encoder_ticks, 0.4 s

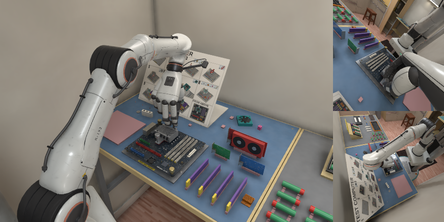R joints -26 45 62 -59 142 120, 569 215 76, 0 -1 -100, -86 -51 0, 9, tips 21 50 176, 33 80 178, 9 81 178, -14 60 80, -31 59 73. Torso joints 406. Base. Camera 65 -424 667, 49 67 -56, 79 -61 -4
1749,2560,2752,1380,3666,3418,9,21,50,176,33,80,178,9,81,178,-14,60,80,-31,59,73,406,0,0,2048

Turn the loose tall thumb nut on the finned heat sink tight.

1843,2549,2771,1689,3559,3865,0,23,66,171,32,74,175,9,72,174,-15,61,80,-31,60,72,405,0,0,2048
